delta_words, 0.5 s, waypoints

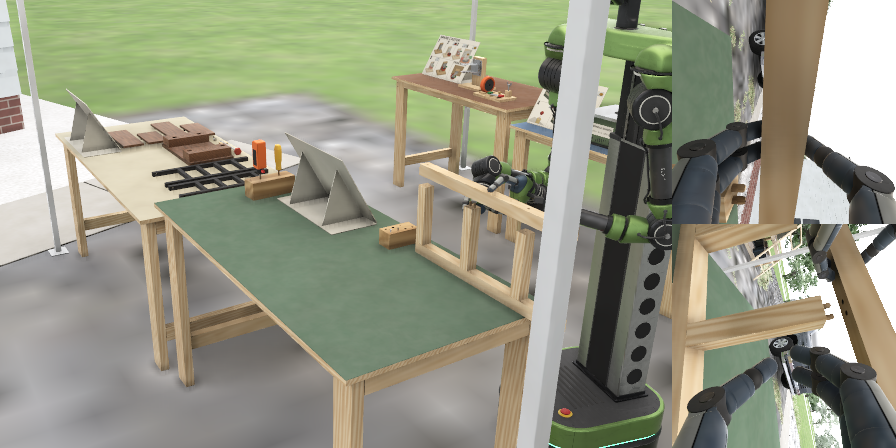R 414 837 2122, -42 5 -91, -13 -99 1, 12, tips 0 -15 146, 12 14 147, -12 14 146. L 445 728 1975, -86 1 -51, -1 -100 0, 29, tips 0 23 144, 12 -23 146, -12 -23 146. Base. Camera 1815, 0 38 92, 100 0 0

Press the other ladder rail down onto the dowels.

R right 0 tipaway 0 open 1t500500500i500501500m500500500 L down 19 away 3 tipaway 1 ccw 1 tipright 1 close 15t500468485i500531486m500531486 B500500500
